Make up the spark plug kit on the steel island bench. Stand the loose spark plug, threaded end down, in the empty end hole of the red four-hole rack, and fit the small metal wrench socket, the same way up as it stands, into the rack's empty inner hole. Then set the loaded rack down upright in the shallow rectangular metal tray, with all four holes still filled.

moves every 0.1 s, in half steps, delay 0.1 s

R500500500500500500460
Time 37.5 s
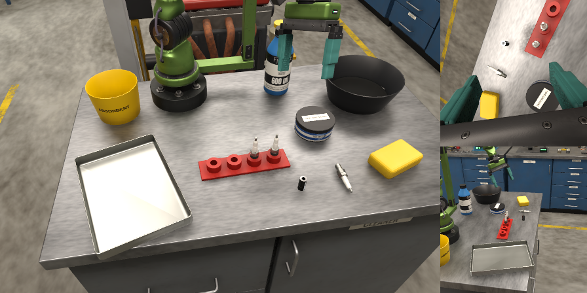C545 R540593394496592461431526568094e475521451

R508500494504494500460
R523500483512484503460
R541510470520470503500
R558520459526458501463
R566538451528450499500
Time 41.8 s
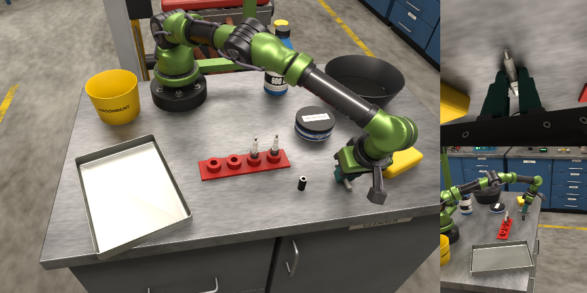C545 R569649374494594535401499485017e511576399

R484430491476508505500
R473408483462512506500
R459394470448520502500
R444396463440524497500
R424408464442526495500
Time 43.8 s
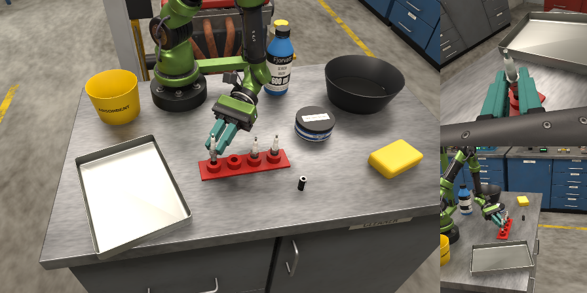C545 R493634380452535420414500551017e504538427

hold
hold
R500502498
R500506498
R500512500
R500516500
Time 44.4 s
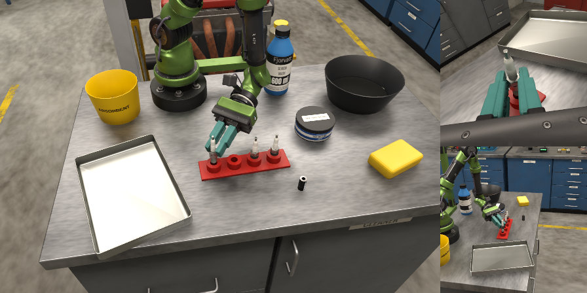C545 R493636380452536420414499551017e505539427

R500518500
R500518500
R500516500
R500514500
R500510500
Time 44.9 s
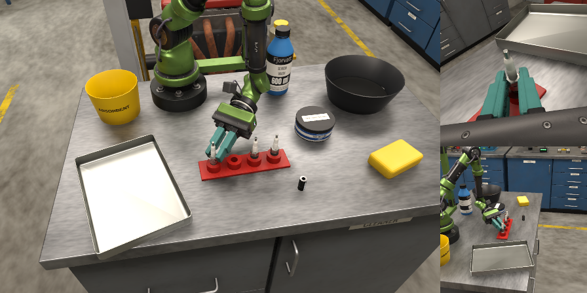C545 R493641380452536420414500551017e509543424

hold
hold
hold
R500500500500500500524
hold
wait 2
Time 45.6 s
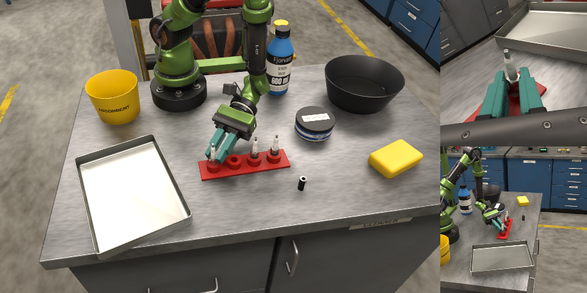C545 R493641380452536420414500551034e509544423

hold
hold
hold
hold
hold
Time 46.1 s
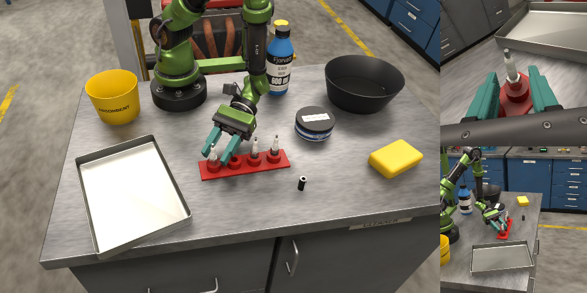C545 R493641380452536420414500551041e509544423

hold
R508482508
R515460517504498498500
R525436519514492499500
R536418512524486501500
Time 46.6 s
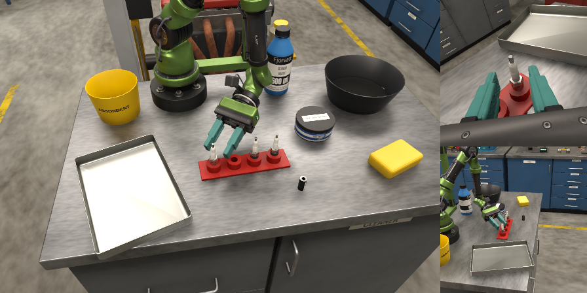C545 R496633383454540420413498549041e502535430

R552408494536478500500
R567408479544470498500
R586424466548462498500
R602448459546456496500
R612484455544450494500
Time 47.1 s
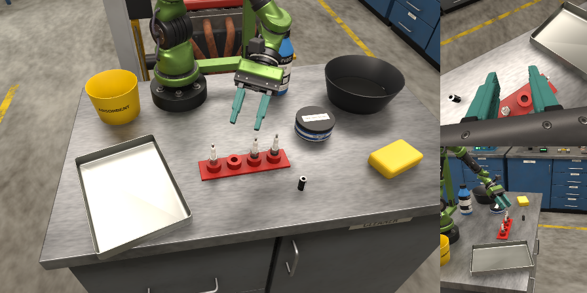C545 R516613377477570432403486518041e477522445

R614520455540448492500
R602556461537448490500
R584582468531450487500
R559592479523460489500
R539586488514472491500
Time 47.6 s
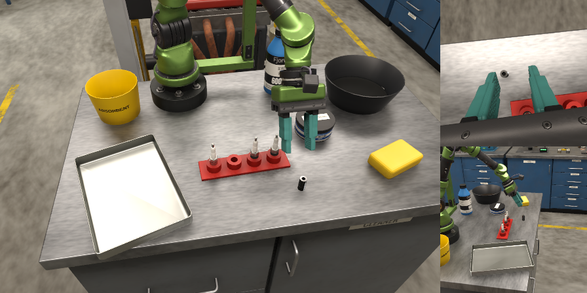C545 R541626367511588454404496471041e484528429

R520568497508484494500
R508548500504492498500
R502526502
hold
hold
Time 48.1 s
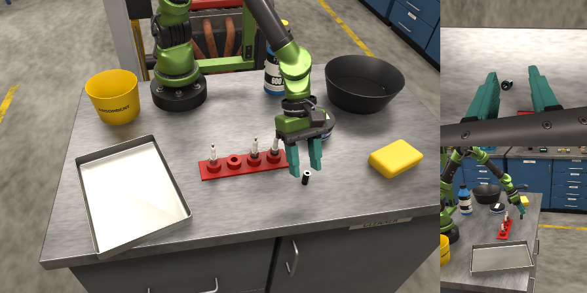C545 R544637366516589458407500464041e487532422

hold
hold
R507500512508496502500
R519502525514494507500
R526504533520490509500
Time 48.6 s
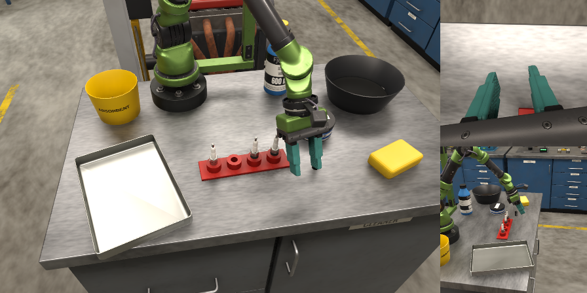C545 R545637369515592463408500462041e487533421

R530504541524488511500
R528502539522488509500
R523502533518490507500
R511502517
R504500506
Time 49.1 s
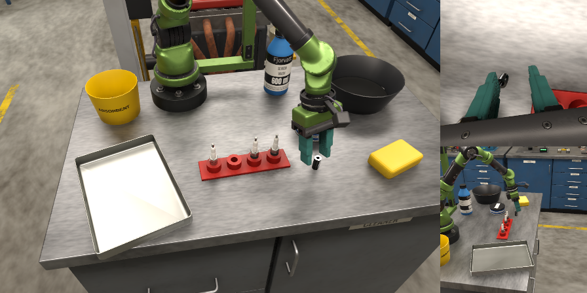C545 R551638378511597480411500454041e488536416

hold
hold
R504500504494504498500
R510502510486510495500
R513508517480516491500
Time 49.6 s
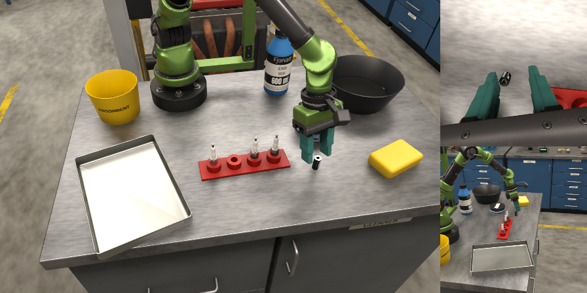C545 R552638379512597477410500456041e488536417

R513514519478516491500
R509522516484512493500
R506528510490508496500
R502528504
R502522500
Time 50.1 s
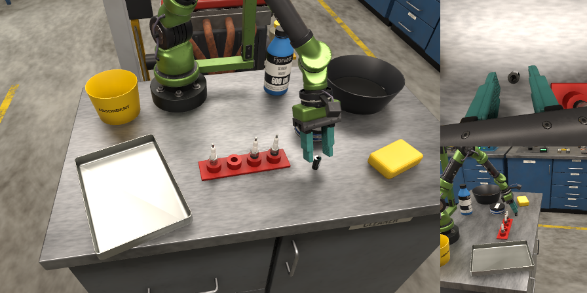C545 R555643382514591462406500465041e496534425

R500512498
R500504500
hold
hold
R500500500500500500460
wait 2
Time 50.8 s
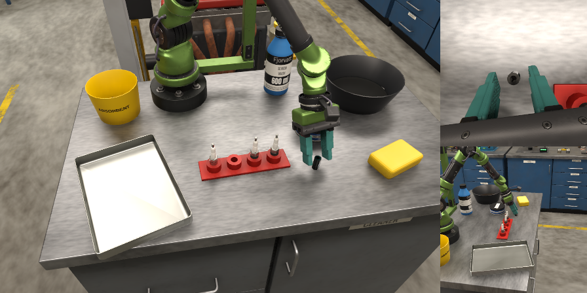C545 R555645382514591462406500466041e498536424

hold
hold
hold
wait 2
R498482500
R494462500
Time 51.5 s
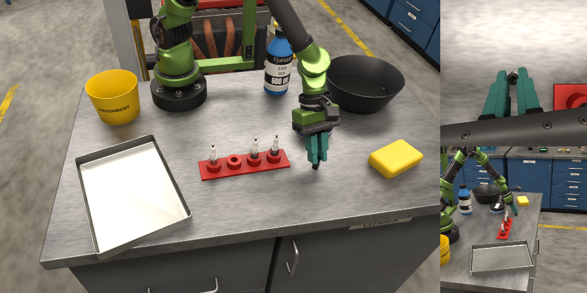C545 R555645382514592462406500466015e497535425

R488438499502502500500
R478420501506504500500
R462406500508506502500
R446402500510506502500
R430412501510506502500
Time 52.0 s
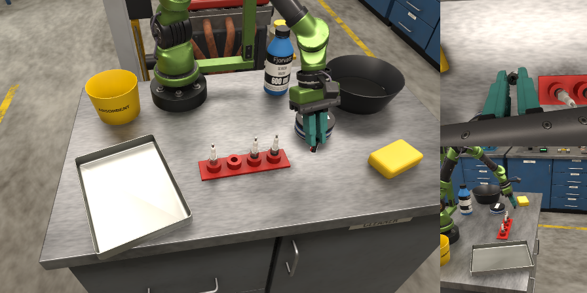C545 R550628382513593465405501468015e486528430

R414428500512506503500
R400454499512508505500
R392484499512508505500
R394518499512508505500
R402546499510508504500
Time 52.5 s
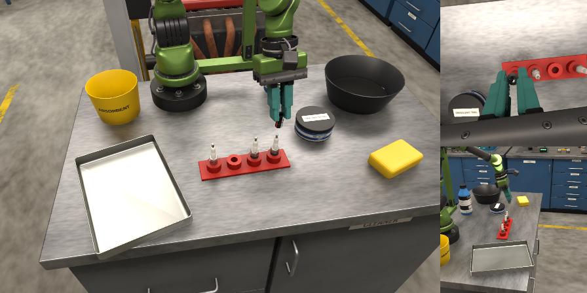C545 R523612382508596474403501475015e470521447

R420570500510506504500
R440582499508506504500
R460580500506504502500
R476568501
R490550502
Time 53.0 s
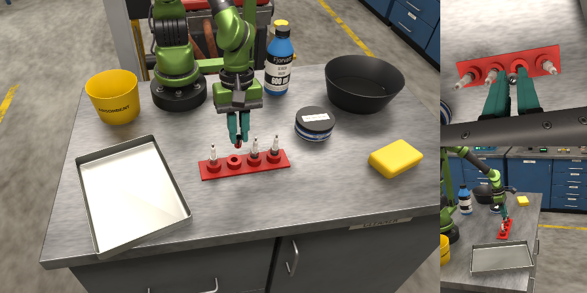C545 R507629382504598481402500480015e470522440

R498532502
R500516500
hold
hold
hold
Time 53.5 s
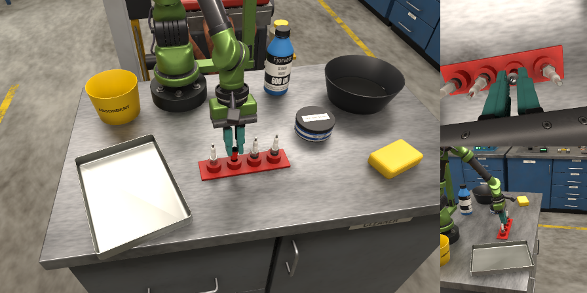C545 R505637382504598481402500480015e471524435

R500502498
R500506498
R502506496
R502504496
R500504496
R500506498494500500500
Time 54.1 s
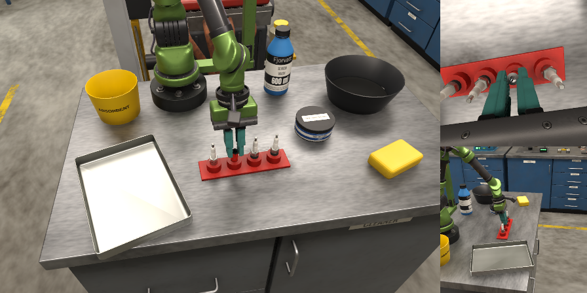C545 R506639382504598481402500480015e471524433

R498508500484502497500
R498510504476502497500
R498514506476500497500
R500514506478500495500
R500512504486500495500
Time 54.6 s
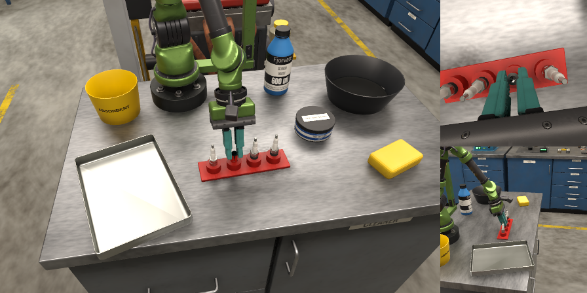C545 R505642382506594465402499480015e476523438

R502508504492500498500
R500506502
hold
hold
hold
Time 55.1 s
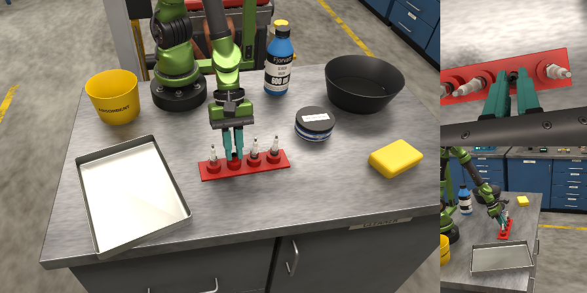C545 R505643383508591460402500480015e479524439

R500500500500500500525
hold
hold
hold
hold
hold
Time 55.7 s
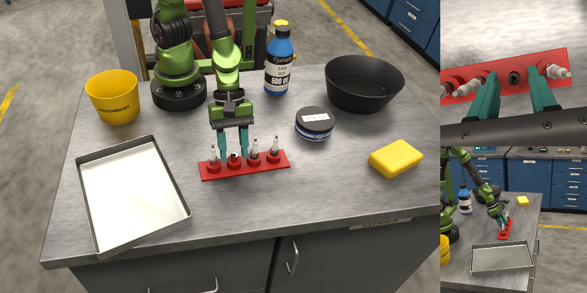C545 R505643383508591460402500480040e479524439

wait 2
R500502500
R500506498500498500500
R500510498
R500514500
R500516500
R500516500e528508497
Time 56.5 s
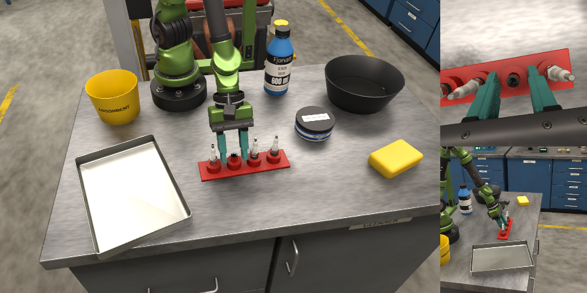C545 R505645383508591460402500479040e481524437

R500512500
R500506500
hold
R500502500
hold
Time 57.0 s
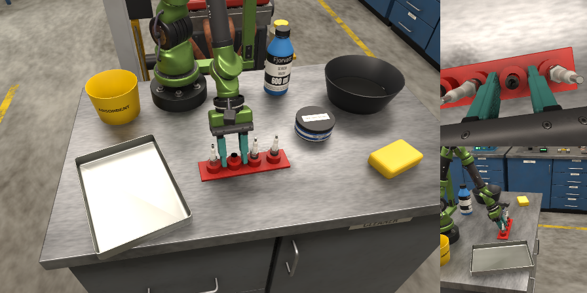C545 R505648382508592461402500479040e485526436

hold
R500500500500500500460
hold
hold
hold
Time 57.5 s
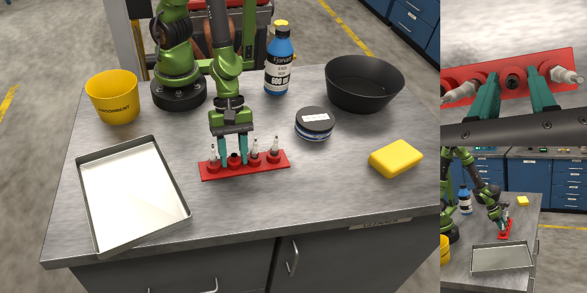C545 R505648382508591460402500479036e485526436

hold
hold
R500494502
R500486500
R500474498
R498464498500502498500
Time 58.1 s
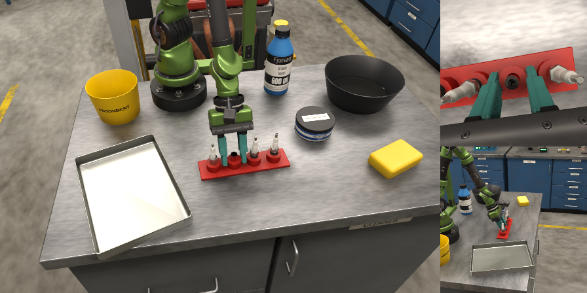C545 R505646383508591460402500479036e483525438

R490454494500508498500
R481450485500516500500
R463454468500530500500
R446462451500542500500
R429470439500552498500
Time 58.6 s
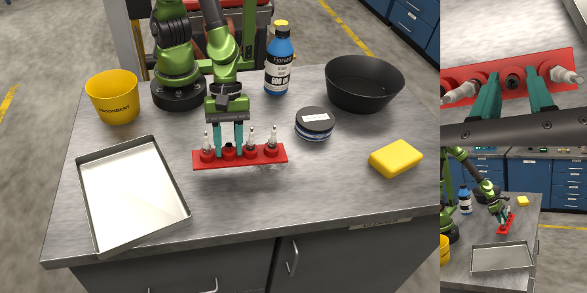C545 R499635377501592460400500497036e473522442

R419478434498556498500
R409484438498558500500
R402488447500558500500
R395494469500558500500
R392498489498558500500
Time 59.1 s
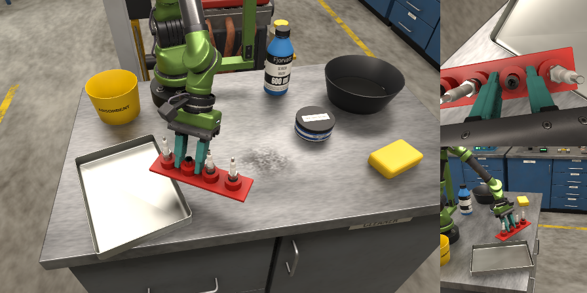C545 R478631363483592464410500543036e472523436

R393504511498558500500
R399508527498556500500
R412516534500548502500
R427520531500540502500
R449518522500528500500
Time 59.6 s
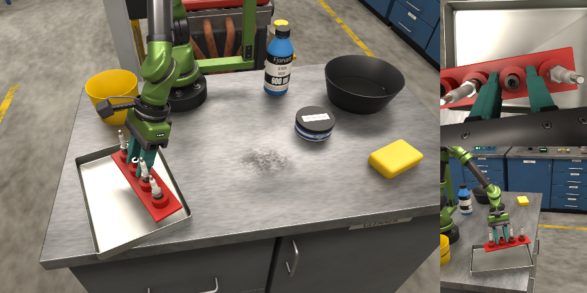C545 R451633366467591477443500582036e470524433

R469514513498516500500
R486508505
hold
R500498500500500500500
hold
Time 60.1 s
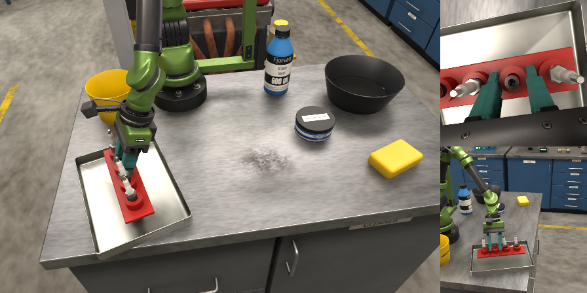C545 R442637369463591482455500590036e469525430

hold
R502506500
R502516500
R500526500e515510477
R500530500
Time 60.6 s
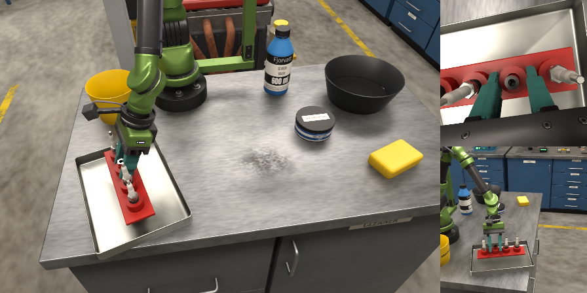C545 R443640369464591482456500590036e471527426

R500528500
R500524500
R500516500
R502508500
hold
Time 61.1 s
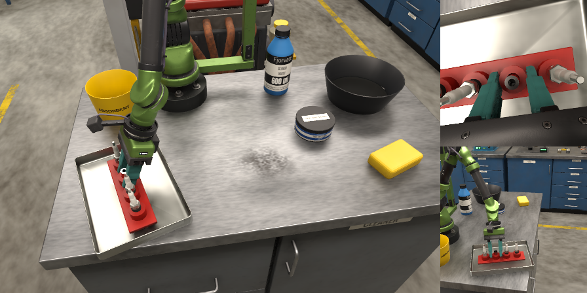C545 R442647369463591482456500590036e473529421

R500498500
hold
hold
R500500500500500500510
R500500498500500500504
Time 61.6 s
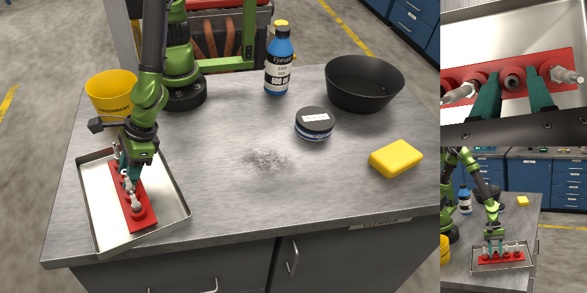C545 R442647369464591482456500590036e473529421

hold
hold
hold
R500500502
hold
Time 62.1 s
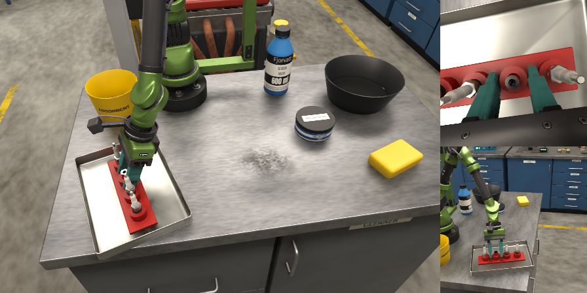C545 R442647369464591482455500590040e473529421

R500492500
R500484500
R500468500
R500454502
R500436500
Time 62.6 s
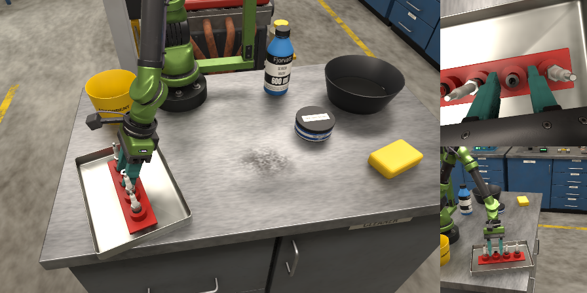C545 R442642369464591482455500590040e471526427

R500422500
R500414500
R500416500
R500432500
R500450500
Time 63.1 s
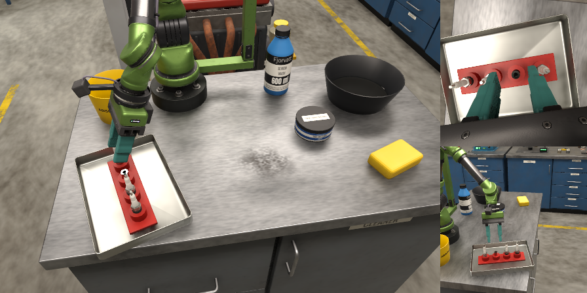C545 R443623369464591482455500590040e467522441

R500472500
hold
hold
hold
hold
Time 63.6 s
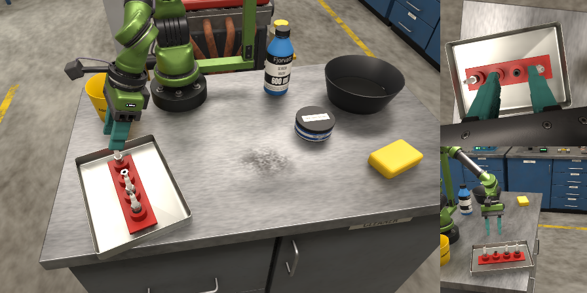C545 R443616369464591482455500590040e466521445

hold
hold
hold
hold
hold
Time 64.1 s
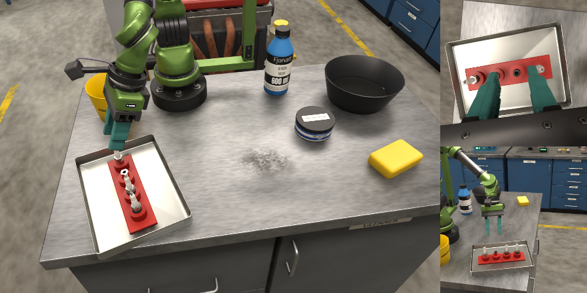C545 R443616369464591482455500590040e466521445

done
